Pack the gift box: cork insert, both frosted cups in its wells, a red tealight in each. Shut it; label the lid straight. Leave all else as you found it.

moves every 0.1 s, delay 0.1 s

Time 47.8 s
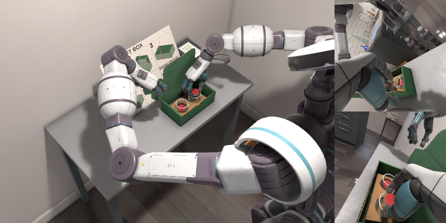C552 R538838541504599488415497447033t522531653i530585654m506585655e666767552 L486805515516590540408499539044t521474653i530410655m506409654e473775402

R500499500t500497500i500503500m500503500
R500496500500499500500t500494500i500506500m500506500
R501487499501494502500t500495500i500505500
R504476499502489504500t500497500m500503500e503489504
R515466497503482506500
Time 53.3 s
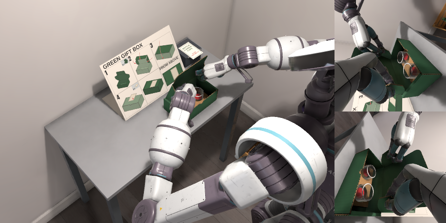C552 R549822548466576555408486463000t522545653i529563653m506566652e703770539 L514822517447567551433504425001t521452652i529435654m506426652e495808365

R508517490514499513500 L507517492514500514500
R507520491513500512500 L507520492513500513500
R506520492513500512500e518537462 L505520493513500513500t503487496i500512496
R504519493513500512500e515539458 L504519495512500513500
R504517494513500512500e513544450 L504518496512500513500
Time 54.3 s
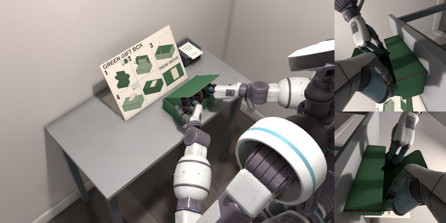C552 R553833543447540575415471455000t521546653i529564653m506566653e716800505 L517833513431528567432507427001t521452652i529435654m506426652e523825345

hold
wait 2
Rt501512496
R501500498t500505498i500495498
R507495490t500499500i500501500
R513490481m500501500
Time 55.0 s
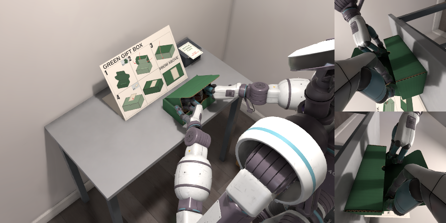C552 R553833543447540575415471455000t521545653i529564653m506566653e717800504 L517833513431527567432507427001t521452652i529435654m506426652e524824345

R518483472498500499500i500501500m500502500
R519478469496500497500t500501500i500501500
R514473473491498493500t500499499i500502500m500503500e511457537
R508471479486497488500t500495500i500510501m500507501e501448553
R504470484482497485500t500491500i500514501m500511501e492448554
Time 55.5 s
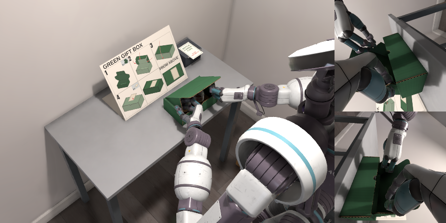C552 R561823529449549570414473456004t521543653i529566653m506569652e723785514 L517833513431527567432507427001t520452652i529435654m506426652e524825345

R503471484481497485500i501513501m500511502e488456545
R502471485481497485500m500507501e485466536
R500472487481496485500e481478530 Li500513495m500501500
R495470492481496485500m500502500e475490525
R489471497480496484500i500501500e464504522
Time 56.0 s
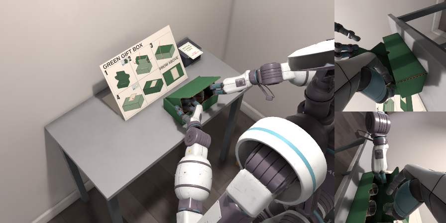C552 R563811521461577551411481459025t521535653i530580654m506580654e718771529 L517833513431527567432507427001t521452652i529435654m506427652e524825345

R482468501480497484500e453515521
R478473504480496485500m500501501e445517521
R476481507482497486500e445513520
R480495508488498490500
R486507507494499495500
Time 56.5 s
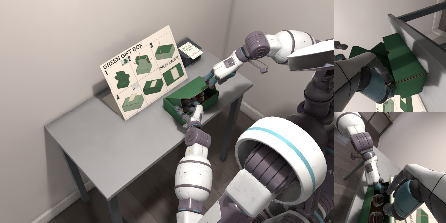C552 R555799520483597518410492457026t521535653i530581654m506582655e692776541 L517833513431527567432507427001t521453653i530435655m506427652e524825345

R494515504497500498500
R499513502499500500500
R502513499503500503500
R504516497506500506500
R506521494509500510500t498501500
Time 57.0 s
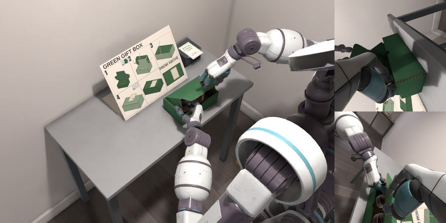C552 R553805521484597517410492457027t523534653i530581654m506582655e694779539 L517834513431527567432507427001t521453653i530435655m506427652e524825345

R508524494512500513500t497501500
R507527494514500515500
R505527496515499516500
R503524497513499515500t499501500
R501519499511499512500
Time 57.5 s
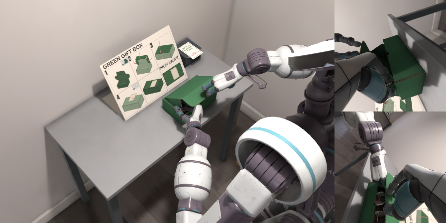C552 R555815519463586536413482454027t519534653i530581654m506582655e710782527 L517834513431527567432506427001t521453653i530435655m506427652e524825345

R500513500507500507500t502501501
R499507501t504501501
R499499503498500499500
R498491503495499495500t506501501
R497485504492500493500i500501501
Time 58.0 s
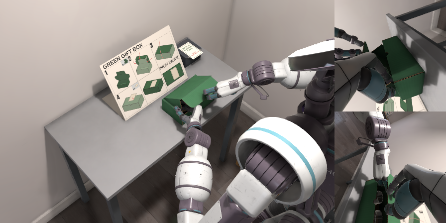C552 R556817518458581541414479453025t519536653i530581654m506582655e711783526 L517834513430526567432506427001t522453653i530436655m506427652e525825345

R496483503491500492500t504500500
R498488502494500494500
R499495501t499499500
Rt498499500
hold
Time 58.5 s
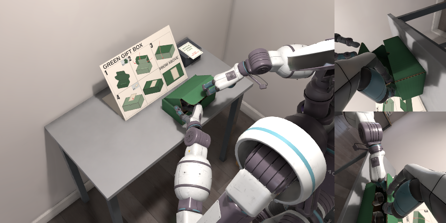C552 R555811519465588534413483454025t523535654i530581655m506582655e707780531 L517833513431527567432507427001t521453653i530436655m506427652e524825345

Ri500501499
Lt500492498i499508497
L501500500t500499500i500501500
L505498496t500501500i500499500m500499500
L514494487
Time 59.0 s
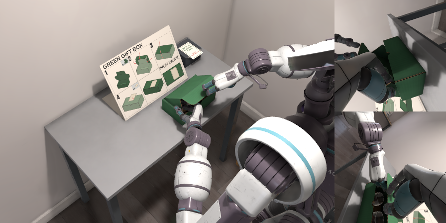C552 R555811519465587534413483454026t522535654i530582654m506582655e707780531 L517833513431527567432507427002t521454653i530435655m506427652e524825345

Ri500500501 L519492476t500500499i500499499m500498500
L516491465t500500499i500499500m500498500
L497492461498500499500t500504500i500496500m500495500
L469494464493500495500t500509500i500489500m500491501
L450492479489500491500t500509501i500486500m500490502e435456487
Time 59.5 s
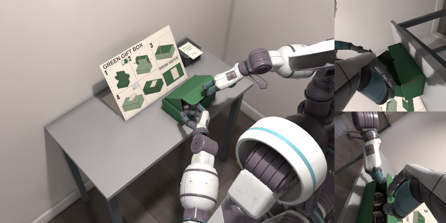C552 R555811519465587534413483454026t522535654i530582655m506582655e707780531 L523830500431529567432506427007t521455652i530433655m506424652e526822333

R498501501 L450488499486499487500t500507501e436462511
Ri501500500 L460486514484499486500m500498501e445471530
Ri501501500 L471483524484500486500e450476543
Ri500502500 L479481531484500486500m500502500
L483480535484500486500m500502500
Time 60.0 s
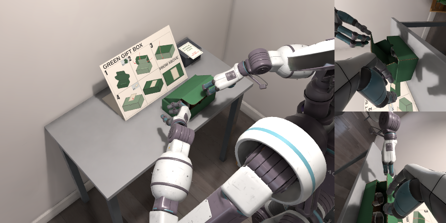C552 R555811519465587534413483454026t522535654i530581655m506582655e707780531 L502825499439555557433503426028t521465654i530419655m506416654e498805339

L487483542483499485500m500503500
L492490550480499482500
Ri500500501 L502501558478500480500
R500501501499500500500 L509510561477500480500
L516518562477499480500
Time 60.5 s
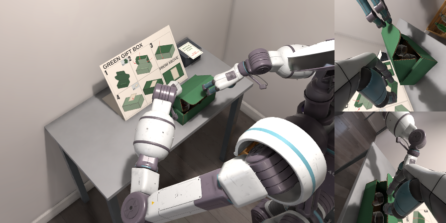C552 R555811519465587534413483454026t522535654i530581654m506582655e707780531 L498821520458584534434498425026t521465654i530419655m506419654e484797376

Ri500501500 L517520563478499480500
L517523559480499482500
L515527552483499484500
L514529533488499489500
L511527510
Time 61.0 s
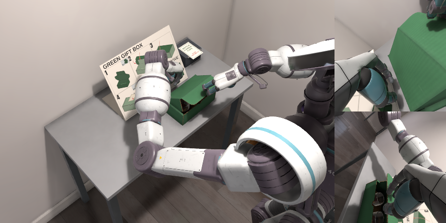C552 R555811519466588533413483454026t522535654i530581655m506582655e706780531 L508832548489599499433492427026t521465654i530419655m506419654e493791422

L505519496
L501509494
hold
L500501500500500500500
Ri499501500
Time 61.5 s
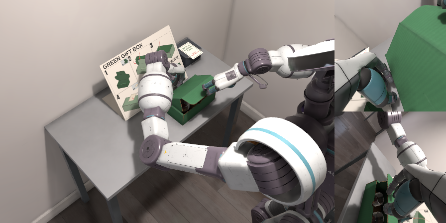C552 R555811519465588533413483454026t522535654i530581655m506582655e707780531 L511840550493600494433491426026t521465654i530419655m506419654e497792425

L500501501
R500503501501500501500
R501514501506501506500
R503525502511501511500
R503532502515501515500i501500500
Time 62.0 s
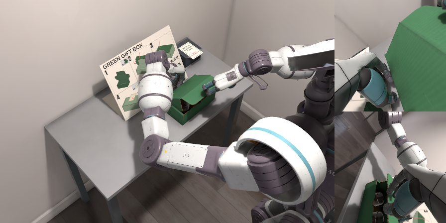C552 R555813519463586536413482454026t522535654i529582655m506582655e708781530 L511840550494600494433491427026t521465654i530419655m506419654e497792426

R501532504517501517500
R498533505519501519500
R496532506519500518500i500499500
R495526506513500512500
R493518508505501504500
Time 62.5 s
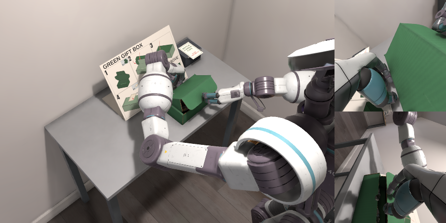C552 R554828522441556557421470447026t522535654i530582655m506582655e719798504 L511840550494600494433491426026t521465654i530419655m506419654e497792426

R490510510498501497500
R490506510493500492500i500498500 Li500501500
R491500510490500489500
R493499509489500488500i499500500
R495497506490500489500i500501500 Li501501500
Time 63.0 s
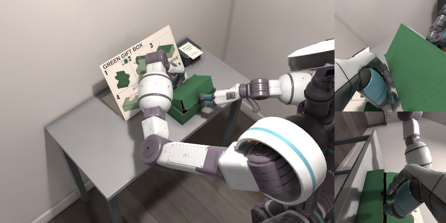C552 R550832526446565553418473450025t522535654i530580655m506581654e712793517 L511840550494600494433491426026t521465654i529419655m506419654e497792426

R497497505491500491500
R498497503494501494500 Li501500500
R499499502
R500501500499500499500
hold
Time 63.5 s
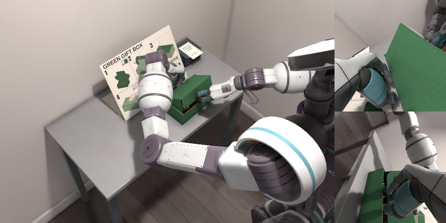C552 R549831527454575546415477453025t522535654i530581655m506580654e709788523 L511840550494600494433491426026t521465654i530419655m506419654e497792426

Rm500502501
hold
R498501502m500503501 L500497500
R495502503499501499500 L500492500
R495502503498501498500 L501486500
R497501501497501497500m499504502 L501483499
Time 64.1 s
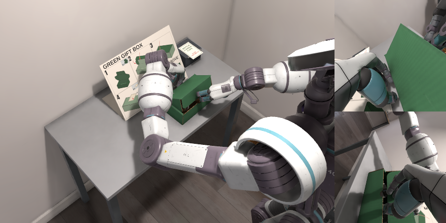C552 R548831527454576546415477453025t522535654i530581655m506580654e707789524 L511838550494600494433491426026t521465654i530419655m506419654e496791426

R499499500496500496500 L507481494
R499499500496500496500 L515479486
R499499501497500497500 L522476478
L526474473
L529474471
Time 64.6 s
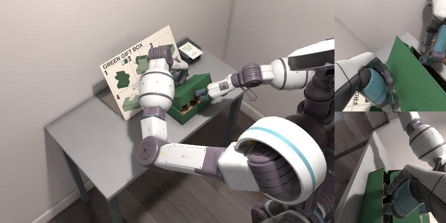C552 R548831527458581542413479454026t522535654i530581655m505582655e705787527 L517827545493600495433491426026t521465654i530420654m506419654e493792420

L528477472i500499500
R500501500m500502501 L524484477
R500503500 L518493483
R500504499m500502500 L512503489
R501504499 L506507494i501499500
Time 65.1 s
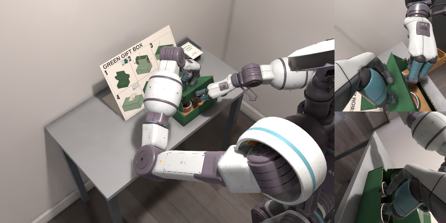C552 R548832527459581542413479454026t522535654i530581655m506582655e705787527 L528818534493600495433492426026t521465654i529420654m506419654e492793415

R501504498 L503510497
R502504498 L502511498
R509502494500500500500 L503513496499501500500i501498501
R520500488 L504516495i501497501
R527495496505497497500t502498500m499501500 L505519494
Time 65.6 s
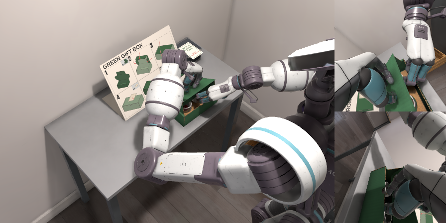C552 R550834526459581542414480454025t519536653i530581655m506582655e707787526 L530821533494600495433492426026t521465654i530420654m506419654e492795413

R529490515513494493500t505496500 L506520493i501497501
R523485536519490490500t502498500m499500500 L506519494i500496501
R516485546522489489500 L505519495i501496501
R509487548523488488500t500501500m500500501 L503519497i500497501
R505488545524488487500m501499500 L501514498
